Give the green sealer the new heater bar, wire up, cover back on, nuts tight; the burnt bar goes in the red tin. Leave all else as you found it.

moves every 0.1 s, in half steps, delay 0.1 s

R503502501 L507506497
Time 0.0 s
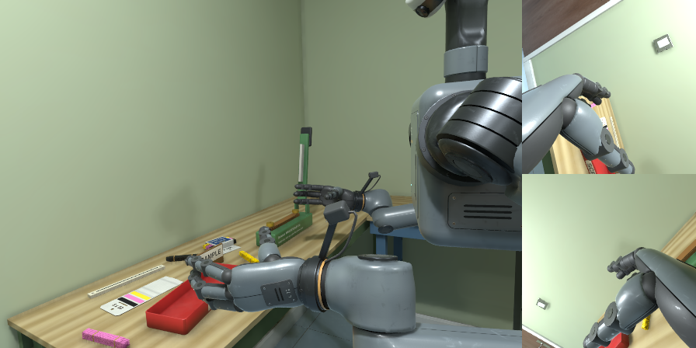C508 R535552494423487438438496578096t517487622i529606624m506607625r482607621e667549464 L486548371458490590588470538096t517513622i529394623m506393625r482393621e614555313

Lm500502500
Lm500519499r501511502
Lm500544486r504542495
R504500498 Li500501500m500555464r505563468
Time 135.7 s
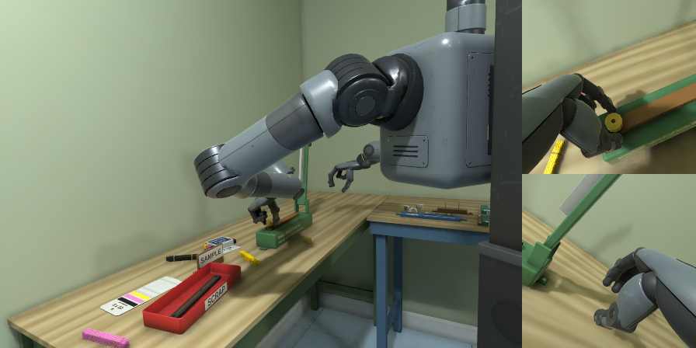C508 R578566595472594520426465558038t517520623i526574624m506574624r487540567e663515498 L500582524524594524584493447018t517477623i526429625m506456571r487459563e480522412

L483500506
L469502473
L460502457
L471502449t497494500
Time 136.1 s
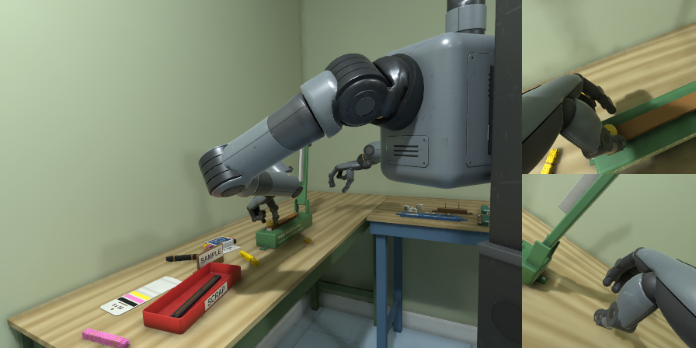C508 R579566595472594520426465558038t517520623i526574624m506574624r487540567e663515497 L499582528524594524585492447024t519483624i526429625m506456575r487460566e481522414

R497498493 L507496446t498491499e489492477
L543496460
R505500496 L549498496t500499500
L545502525500500500500t500501500
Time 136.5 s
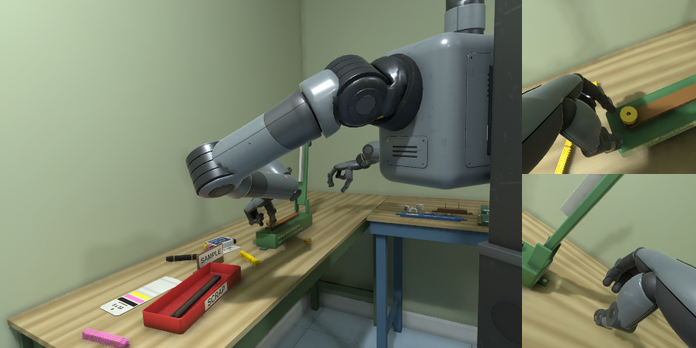C508 R577565595472594520426466558038t517520623i526574624m506574624r487540567e663515498 L499581518523594525585493448017t516477623i526429625m506456575r487460566e478521406

R505502496 L544504537
R505502496 L533506546i499507499
R509500496 L494504554i499512498
L454500533e506488531
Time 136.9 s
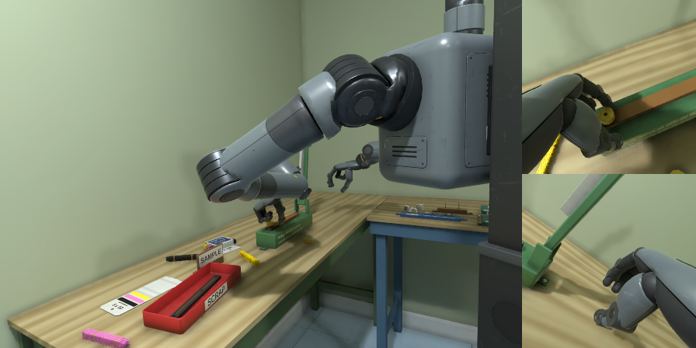C508 R577566595472594520426466558038t517520623i526574624m506574624r487540567e663515498 L505581523523594525585493448022t516477623i526422626m506456575r487460566e482524414

L430502478i500501500e480478481
R494498492 L443504432i500498500
R493496490 L488498419i500498501
R493496490 L540494454t498493499
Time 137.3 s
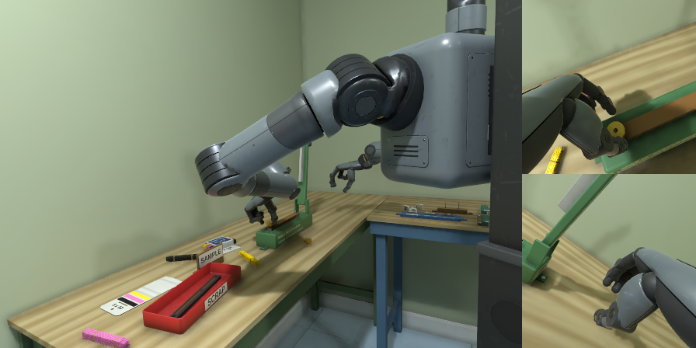C508 R580566595472594520426465558038t517520623i526574624m506574624r487540567e663515497 L496582524524594524585492447024t518484624i526431625m506456575r487460566e479521410

L570500517t500498500
R506504499 L557504564e539522581
R509504500 L516504576
R510502498 L466506540i499507499
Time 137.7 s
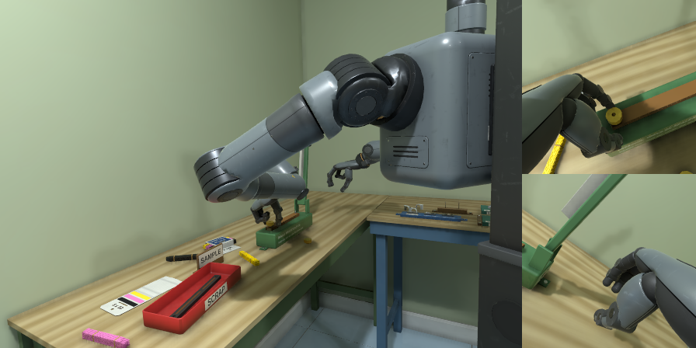C508 R577565594472594521426466558038t517520623i526574624m506574624r487540567e662515498 L504581524523594525585493448021t517477623i526424626m506456575r487460566e481524413

L433502476i500502499
L445500431
R495494489 L488496419i500499500e478488453
R494498492 L538494455t497493499e498500492
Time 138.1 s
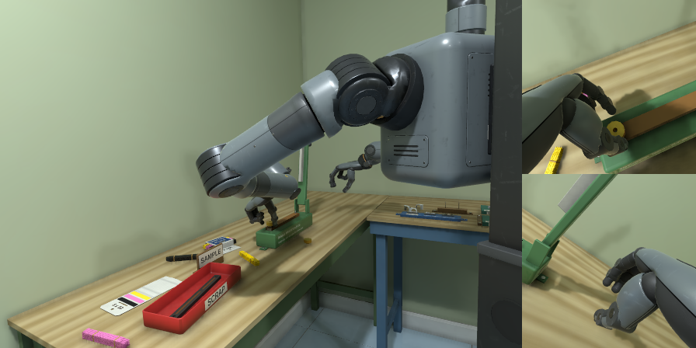C508 R579566595472594520426465558038t517520623i526574624m506574624r487540567e663515497 L497582524524594524585492447024t519483624i526430625m506456575r487460566e479522410

R498502496 L569502518t499498500e528522549
R507504501 L557504564e540526580
L515506573t501501500e533512575
R510500498 L465506539i500507499e511496537
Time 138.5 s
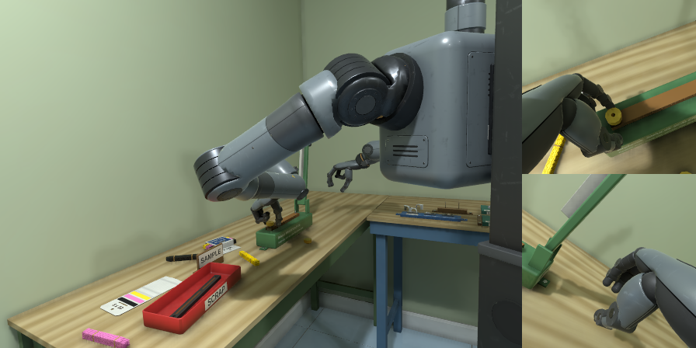C508 R577565594472594521426465558038t517520623i526574624m506574624r487540567e662515498 L503581522523594525586493449021t516477624i526423626m506456575r487460566e481524413

L433502476i500502500e484486481
R498494487 L446498433e473484448
R495496489 L489494421t497496499i500499500e479490452
R494498492 L538494455t498493499e500506491
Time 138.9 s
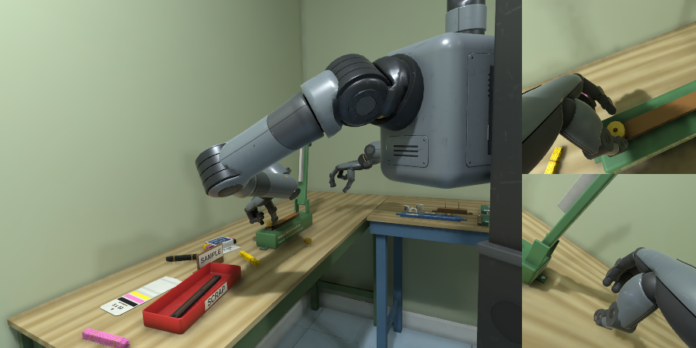C508 R579566595472594520426465558038t517520623i526574624m506574624r487540567e663515497 L496582524524594524585492447024t519484624i526430625m506456575r487460566e479521411

L570502517e527524547
R506504499 L559506563t500499500
L515504573
R509502496 L463504540i499507499
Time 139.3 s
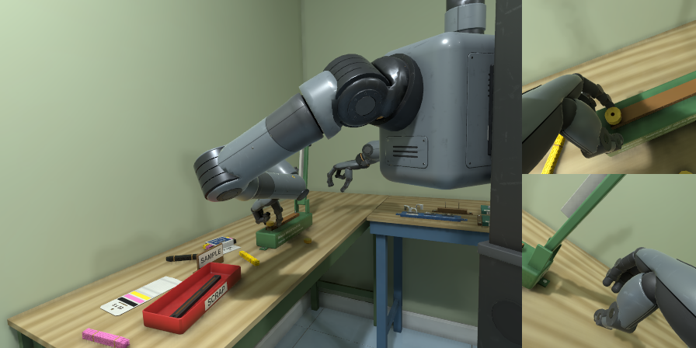C508 R577565595472594520426466558038t517520623i526574624m506574624r487540567e662515498 L504582524523594525585493448021t517478623i526424625m506456575r487460566e481524413

L432502477i500502500
L445500431e471482449
R495494489 L488496419e478486453
R494496492 L538494455t497492499e499504489
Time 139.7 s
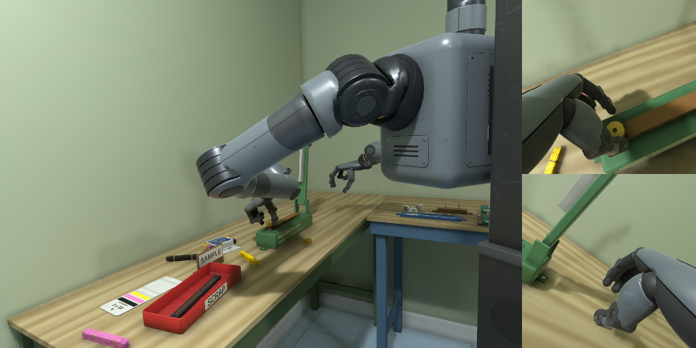C508 R579566595472594520426465558038t517520623i526574624m506574624r487540567e663515497 L498582526524594524584492447025t520485624i526430625m506456575r487460566e479522411

L570502517t499498500e528524549
R508504498 L559506563
L516504575t501501500
R510502498 L465504539i500507499
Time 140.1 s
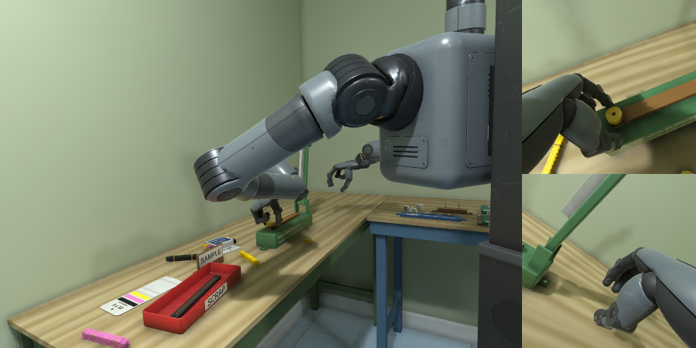C508 R577565594472594520426466558038t517520623i526574624m506574624r487540567e662515498 L504582524523594525585493448021t516477623i526424626m506456575r487460566e481524413

L433500476i500501500
L446500433
R495494489 L489498421e478486453
R492498493 L538494455t497492499
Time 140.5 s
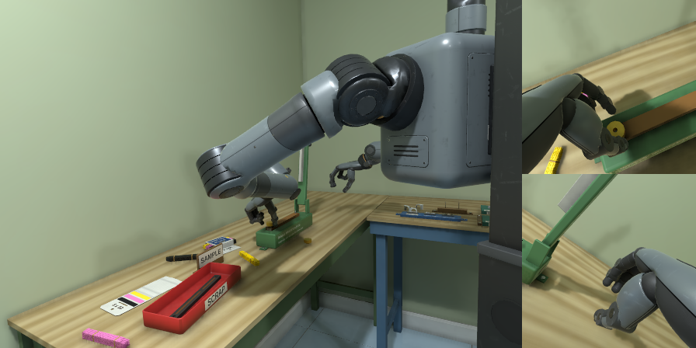C508 R579566595472594520426465558038t517520623i526574624m506574624r487540567e663515497 L497582524524594524585492447024t519484624i526430625m506456575r487460566e479522410

L570500517t499498500
R508504498 L557506564
L515504573
R510500498 L464504537i499506499
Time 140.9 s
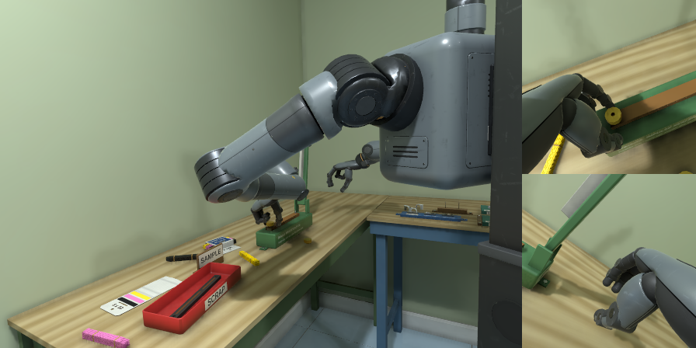C508 R577565594472594520426466558038t517520623i526574624m506574624r487540567e662515498 L504582524523594525585493448021t516478623i526424626m506456575r487460566e482524413

L433500476i500501500e482480482
L446502433e471478452
R495496489 L489498421
R494500492 L538496455t498493499
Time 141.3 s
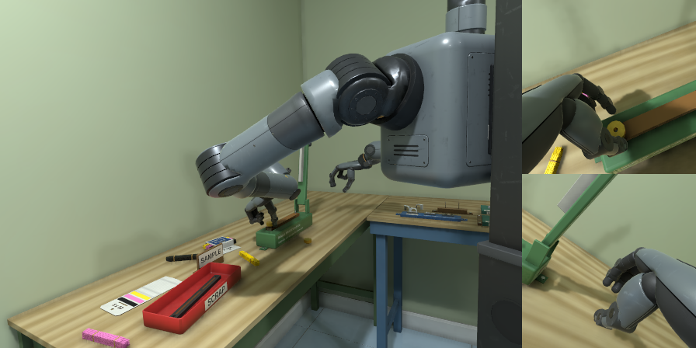C508 R579566595472594520426465558038t517520623i526574624m506574624r487540567e663515497 L496582524524594524585492447024t518483624i526429625m506456575r487460566e479521411

L570500517t500498500
R508502498 L559504563
L517504574
R510502498 L463506540i499507499e509490538
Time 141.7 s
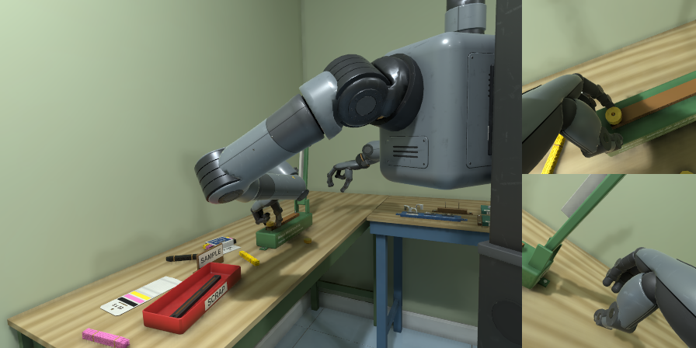C508 R577565594472594520426465558038t517520623i526574624m506574624r487540567e662515498 L504582524523594525585493448021t516477624i526424626m506456575r487460566e482525413

L432502477i500502500e481478483
R498494490 L446500433e471482449
R494494487 L489496421i500499500e481492451
R493498490 L538494455t498493499e502508490
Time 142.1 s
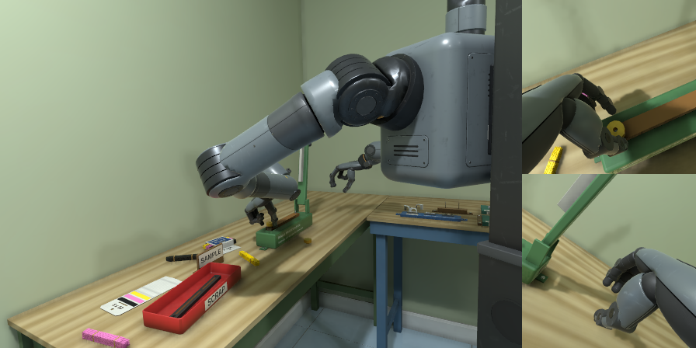C508 R580566595472594520426465558038t517520623i526574624m506574624r487540567e663515497 L497583524524594524585492447024t518483624i526430625m506456575r487460566e479522411

R498502496 L569500518t499498500e527524547
R507504501 L562504557
L528504553
R511502495 L488504521t500501500i499508499
